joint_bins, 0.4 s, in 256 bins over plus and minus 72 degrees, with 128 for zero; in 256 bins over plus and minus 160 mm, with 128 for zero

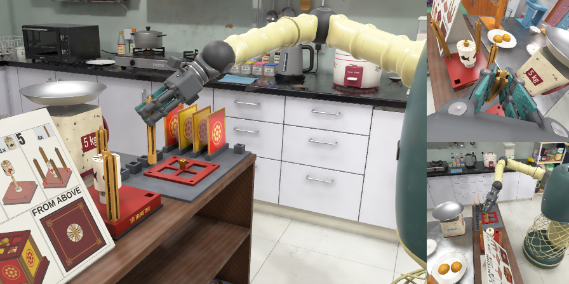R joints 105 39 76 115 62 35 47, 780 61 196, 55 61 -57, 75 -67 0, 17. Torso joints 538. Base. Camera 209 947 468, 38 -87 -31, -91 -41 1

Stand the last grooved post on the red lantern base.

131 122 124 122 173 112 74 0 127 128 128 128
